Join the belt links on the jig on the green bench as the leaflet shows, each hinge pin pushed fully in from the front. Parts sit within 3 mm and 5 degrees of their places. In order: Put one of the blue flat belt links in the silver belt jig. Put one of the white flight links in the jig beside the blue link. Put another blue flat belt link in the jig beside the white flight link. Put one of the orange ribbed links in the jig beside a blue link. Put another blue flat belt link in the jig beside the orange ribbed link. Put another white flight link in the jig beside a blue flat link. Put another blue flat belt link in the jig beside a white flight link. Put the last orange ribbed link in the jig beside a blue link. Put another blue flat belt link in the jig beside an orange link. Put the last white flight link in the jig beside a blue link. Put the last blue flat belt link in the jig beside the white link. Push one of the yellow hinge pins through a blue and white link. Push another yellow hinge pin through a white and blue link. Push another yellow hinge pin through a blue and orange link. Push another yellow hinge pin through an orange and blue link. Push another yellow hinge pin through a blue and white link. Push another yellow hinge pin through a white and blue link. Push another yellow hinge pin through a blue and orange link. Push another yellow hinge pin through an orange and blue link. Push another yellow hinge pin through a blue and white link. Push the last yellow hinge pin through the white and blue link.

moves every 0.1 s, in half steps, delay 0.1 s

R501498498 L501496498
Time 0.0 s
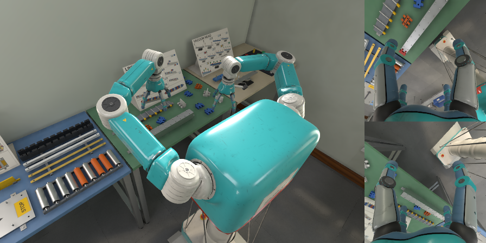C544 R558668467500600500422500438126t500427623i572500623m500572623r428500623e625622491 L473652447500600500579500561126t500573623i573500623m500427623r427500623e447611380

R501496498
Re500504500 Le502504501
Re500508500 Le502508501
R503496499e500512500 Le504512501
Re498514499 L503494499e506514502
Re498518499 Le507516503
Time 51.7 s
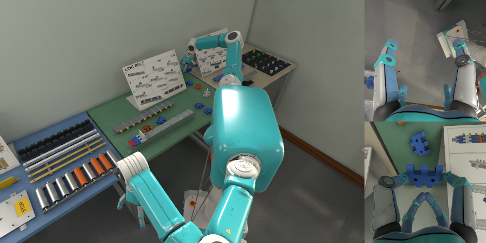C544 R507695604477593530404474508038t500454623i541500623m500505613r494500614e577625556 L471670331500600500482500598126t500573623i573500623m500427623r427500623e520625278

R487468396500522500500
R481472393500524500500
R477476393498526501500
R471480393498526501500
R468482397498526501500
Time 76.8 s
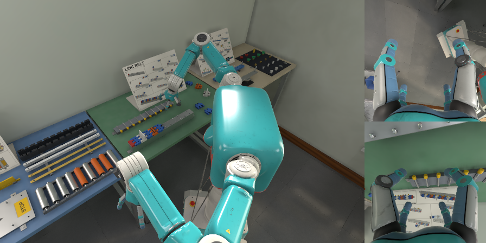C544 R484705514483593533406475523096t500445623i555500623m500554624r446500623e529625548 L470669331500600500482500598126t500573623i573500623m500427623r427500623e520626278

R561498588500572500500
R565498588498570501500
R571498586498568501500
R576498582498566501500
R578498579498566501500
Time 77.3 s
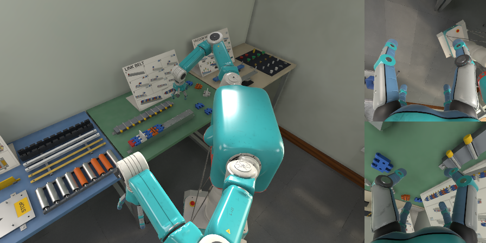C544 R502705537506594535440476576096t500445623i555500623m500554624r446500623e550627556 L470670331500600500482500598126t500573623i573500623m500427623r427500623e520625278

R583500573498568501500
R586500569499568503500
R590502563501570502500
R591502556501570502500
R590504553499570503500e585512486
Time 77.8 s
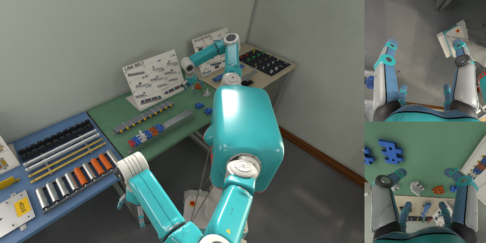C544 R525706554524594523498477597096t500445623i555500623m500554624r446500623e574629558 L471670331500600500482500598126t500573623i573500623m500427623r427500623e520625278

R590506548500572504500e579514482
R585508541501572504500e574512479
R583508536501570502500e562506478
R575512531501566502500e554508479
R566516525501560504500
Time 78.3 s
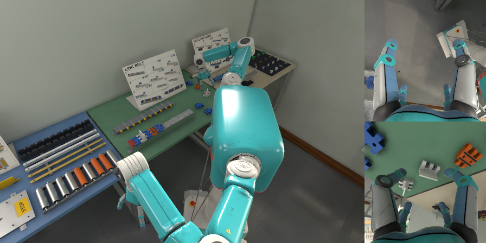C544 R547709565530595503559479578096t500445623i555500623m500554624r446500623e595632553 L470670331500600500482500598126t500573623i573500623m500427623r427500623e520625278

R548518518501548504500
R530516510503530501500
R513512506502514499500
R505504502
hold
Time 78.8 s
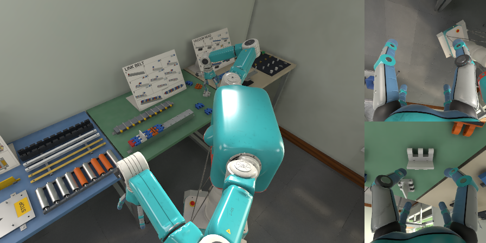C544 R556713568529596494581479555096t500445623i555500623m500554624r446500623e602632549 L470670331500600500482500598126t500573623i573500623m500427623r427500623e520625278

hold
R502486499
R499476498499500498500
R490480497497500488500
R477490496496502478500
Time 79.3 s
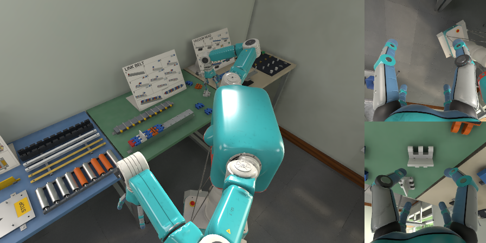C544 R556710568530595494580478556096t500445623i555500623m500554624r446500623e603632549 L471670331500600500482500598126t500573623i573500623m500427623r427500623e520625278

R470498495493502471500
R470504495492502469500
R477508496494500474500
R486510497497500482500
R495506498
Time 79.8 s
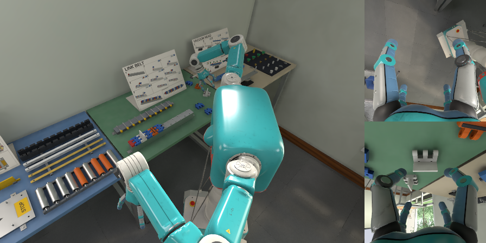C544 R550711567553584489573462557096t500445623i555500623m500554624r446500623e583630556 L470670331500600500482500598126t500573623i573500623m500427623r427500623e520625278

R499502498
R502498499500500500500
hold
R500500500
R504508500
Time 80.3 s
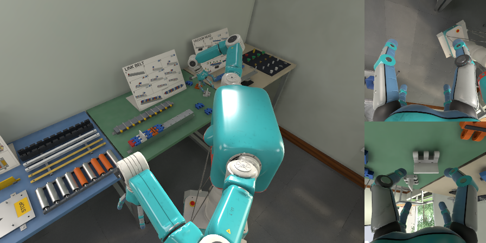C544 R549712567555583488572460557096t500445623i555500623m500554624r446500623e579630557 L470670331500600500482500598126t500573623i573500623m500427623r427500623e520625278

R509518501
R513528501
R515534500
R514536499
R514534497t500504500i496500500m500497500r503500500
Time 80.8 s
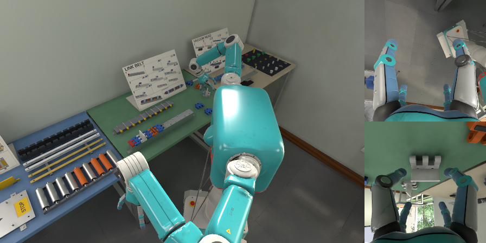C544 R552719567555583488572460557096t500445623i555500623m500554624r446500623e578630558 L470670331500600500482500598126t500573623i573500623m500427623r427500623e520625278

R511528496t500512500i488500500m500489500r511500500
R507518497i488500500r511500500
R504506499t500509500i488500500m500489500r511500500
Rt500493500i501500500m500489500r512500500
Rm500488500r512500500
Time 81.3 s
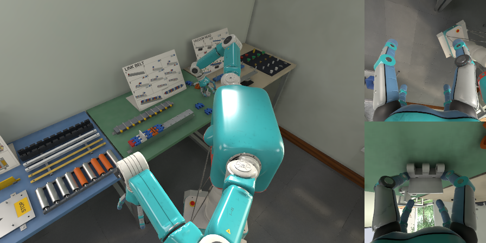C544 R554724567555583488572460556075t500454623i546500623m500543624r457500623e575631558 L470670331500600500482500598126t500573623i573500623m500427623r427500623e520625278

Rm500488500r512500500
Rt500505499i492500499m500493498r507500498
Rt500520498i473500495m500479492r520500492
Rt500532493i459500486m500468483r532500483
Rt500533491i458500483m500468482r532500482
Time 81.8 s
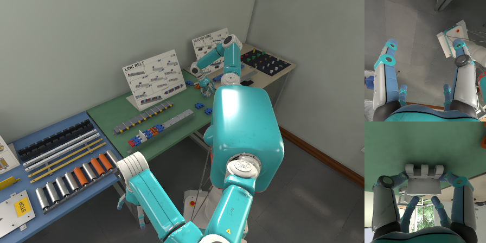C544 R554724567555583488572460556057t500453623i541500623m500523620r477500620e575631558 L470670331500600500482500598126t500573623i573500623m500427623r427500623e520625278

Ri461500484m500481489r519500489
Rm500495499r506500499
R502496499
R500482500
R497464497m500494496r506500496
R484446481500494500500
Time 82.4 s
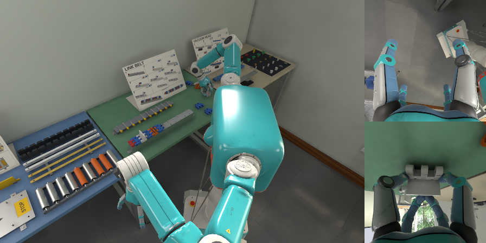C544 R554723566555583488572460556040t500453623i540500622m500506613r494500614e576630558 L470670331500600500482500598126t500573623i573500623m500427623r427500623e520625278

R469436461500488500500
R452440439498480501500
R438450426498476501500
R430462416499474498500
R430472411499474498500
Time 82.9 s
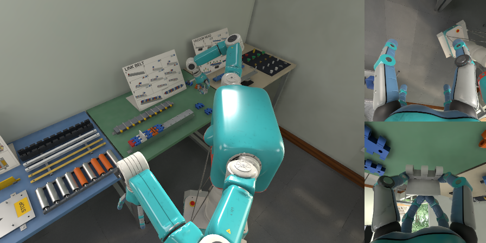C544 R544709555555583496564461566039t500454623i540500622m500506613r494500613e577629557 L471670331500600500482500598126t500573623i573500623m500427623r427500623e520625278

R430480410498474501500
R430484410498472501500
R430488410497472499500i461499485
R427492408497472499500i461499485
R429496408498472501500i461499485
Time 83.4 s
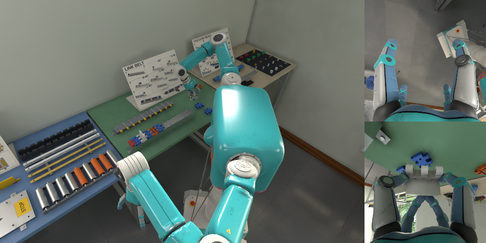C544 R526703531556582510544460580039t500454623i540500622m500506613r494500613e553629557 L471670331500600500482500598126t500573623i573500623m500427623r427500623e520625278

R431498407498472501500i461498485e378498454
R432498409498474501500i461498484
R431498407498472501500i461498484
R431500407497472499500i461498484
R432500409497472499500i461498484
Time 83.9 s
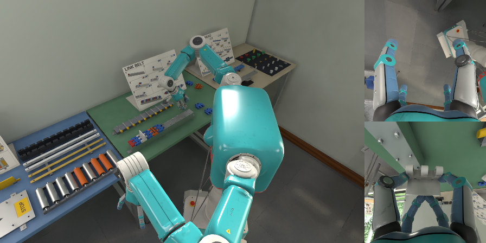C544 R506703508552582524522461589039t500454623i540500623m500506613r494500613e521629545 L470670331500600500482500598126t500573623i573500623m500427623r427500623e520626278

R432500409498472501500i461498484
R434502410498472501500i461498484
R436504414498474501500i461498484
R443504421500476500500i461498484e447500409
R458506443500482500500i461498484e463490424
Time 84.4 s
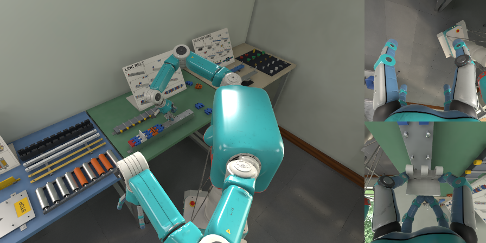C544 R487704484545582535498461592039t500454623i540500622m500506613r494500613e499633522 L470670331500600500482500598126t500573623i573500623m500427623r427500623e520626278

R477508468498490501500i461498484e480498454
R491506488498496501500i461497484e493500483
Ri461497484e498500494
R502496499i461497484
Ri461497484
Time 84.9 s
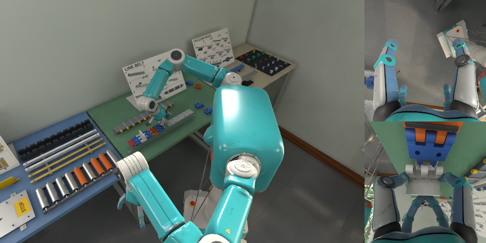C544 R481706476542582539490462592039t500454623i540500623m500506613r494500613e493632510 L470670331500600500482500598126t500573623i573500623m500427623r427500623e520625278

Ri461497484
R501502502501500502500i461497484
R500506504501500504500i461497484
R500508504i461497484
R501508502503502501500i461497484
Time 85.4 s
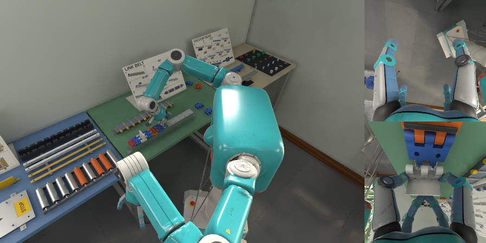C544 R481707476540583539490461592039t500454623i540500622m500506613r494500613e493633510 L470670331500600500482500598126t500573623i573500623m500427623r427500623e520625278

R503508501i461497484
R502508499500500500500i461497484
R502510499i461497484
R502510499i461496484
R502508499i461496484
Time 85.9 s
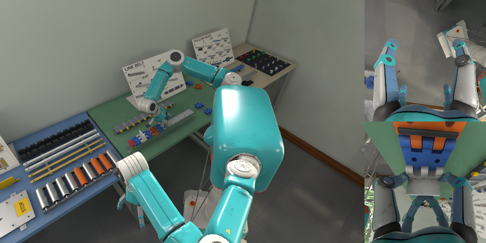C544 R481710477540582540491460591039t500454623i540500622m500506613r494500613e493634510 L470670331500600500482500598126t500573623i573500623m500427623r427500623e520625278

R502506499i461496484
Ri461496484
Ri461496484
Ri461496484
Ri461496484
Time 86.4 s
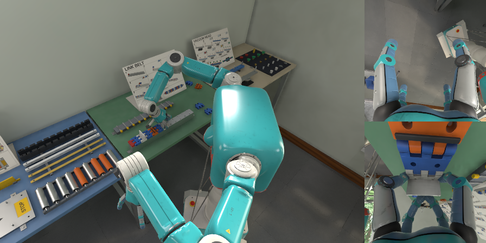C544 R480711477540583540491460591039t500454623i540500622m500506613r494500613e493635510 L470670331500600500482500598126t500573623i573500623m500427623r427500623e520625278

Rt500516497i479498495m500497498r503500498
Rt500499500i499500500m500499500r501500500
Rt500499500i501500500m500501500r499500500
Rt500498500i502500500m500503500r498500500
R502498499t500497500i502500500m500504500r497500500
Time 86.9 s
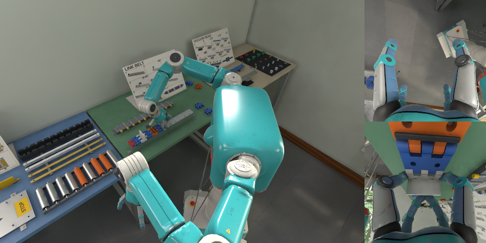C544 R480711477540582540491460591042t500451623i543500623m500507614r492500614e493635510 L470670331500600500482500598126t500573623i573500623m500427623r427500623e520625278

Rt500493500i507500500m500515504r485500504
Rt500485500i516500500m500536509r464500509
Rt500488500i517500500m500539509r461500508
Rt500496500i508500500m500531505r469500505
Rt500503500i499500500m500518501r482500501
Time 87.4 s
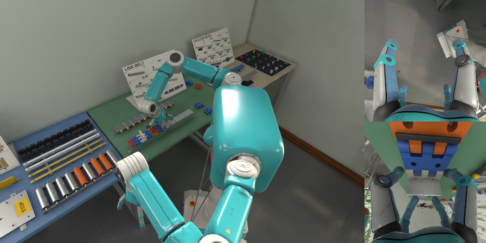C544 R481711477540583540491461591084t500438623i556500623m500536622r465500622e493635510 L470670331500600500482500598126t500573623i573500623m500427623r427500623e520625278

Rt500506500m500509500r491500500
R502490499t500506500
R502478499i498500500
R500460500r498500500
R501440502m500501500
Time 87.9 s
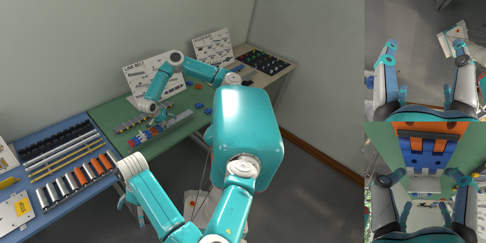C544 R481709477540582540491461591096t500444623i556500623m500554623r447500623e493634510 L470670331500600500482500598126t500573623i573500623m500427623r427500623e520625278

R503424501e514452503
R502418499e519432493
R502426499e519430484
R500446500e516446485
R501468502
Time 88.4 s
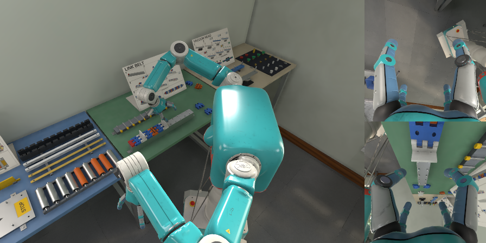C544 R481691477540583539491461592096t500445623i555500623m500554623r445500623e497620510 L470670331500600500482500598126t500573623i573500623m500427623r427500623e520626278

R501484502
hold
hold
hold
B500500492
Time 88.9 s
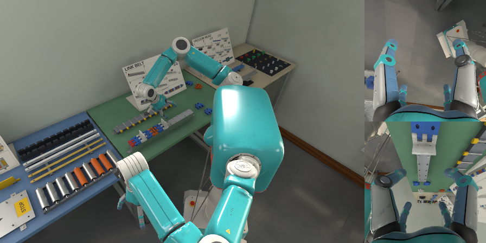C544 R481687477540583539491461592096t500445623i555500623m500554623r445500623e498617509 L470670331500600500482500598126t500573623i573500623m500427623r427500623e520625278

B500500476
L501498502 B500500457
R503498503 B500499444
L499498503 B500497437
B500496436
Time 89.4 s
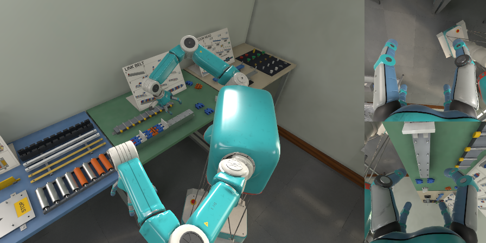C544 R490688487545583534503461592096t500445623i555500623m500554623r445500623e509617515 L460670343500600500494500600126t500573623i573500623m500427623r427500623e506625283

B500493442
B500491452
B500489469
B499487487
R499498496 L502498496
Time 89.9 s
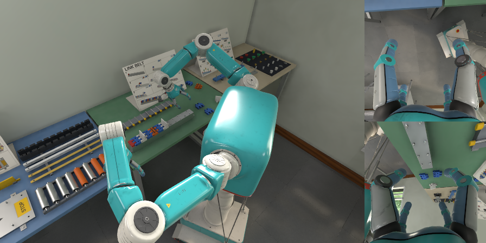C544 R502688498550583525519461590096t500445623i555500623m500554623r445500623e528617523 L448670362500600500512500599126t500573623i573500623m500427623r427500623e481625296

hold
hold
R501498502
hold
hold
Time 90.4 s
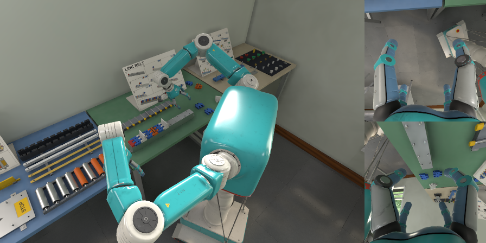C544 R502688498550583525519461590096t500445623i555500623m500554623r445500623e528617523 L448670362500600500512500599126t500573623i573500623m500427623r427500623e480625296

hold
hold
B500500499
B500500489
B498500472
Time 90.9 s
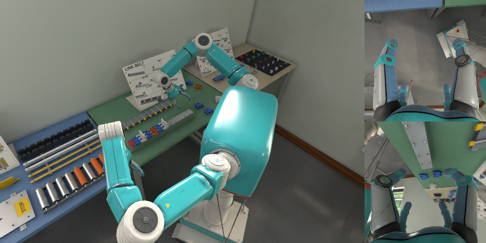C544 R501688498550583526519461590096t500445623i555500623m500554623r445500623e528617523 L448670362500600500512500599126t500573623i573500623m500427623r427500623e480625296

L503496500 B497500454
R507496499 B498498448
L500498503 B498496454
B498495469
hold
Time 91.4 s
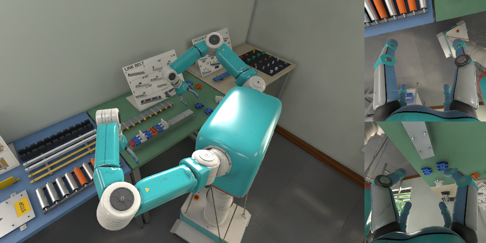C544 R514688505553583518532461586096t500445623i555500623m500554623r445500623e543617526 L441670379500600500526500597126t500573623i573500623m500427623r427500623e465625308

R501496496 L504496493
hold
hold
hold
R505496507499486501500 B500500500
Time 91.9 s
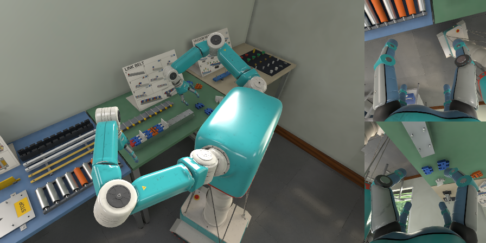C544 R515688506554583517533461586096t500445623i555500623m500554623r445500623e545617526 L441670380500600500527500596126t500573623i573500623m500427623r427500623e462625310

R509496516499470504500
R514496529496452507500
R520496537495438509500
R525494541493430510500
R522496544492428509500
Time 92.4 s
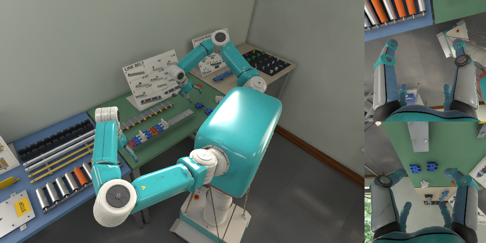C544 R518688513539586533499465594096t500445623i555500623m500554623r445500623e551615530 L441670380500600500527500596126t500573623i573500623m500427623r427500623e462625310

R521496546492428506500
R521496546490428505500e580494534
R522498544489428503500
R524504545490428502500
R524516548490428499500
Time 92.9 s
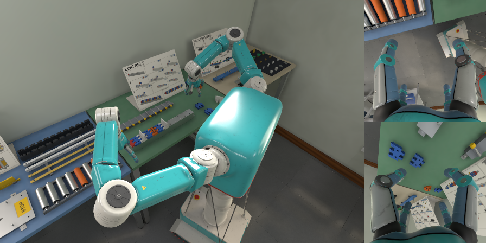C544 R523688525508591541441471576096t500445623i555500623m500554623r445500623e571614540 L441670379500600500527500596126t500573623i573500623m500427623r427500623e462625310

R524528548490428499500
R522546547490430496500
R522562544490432496500
R519580539491438495500
R516588530494452495500e523532510
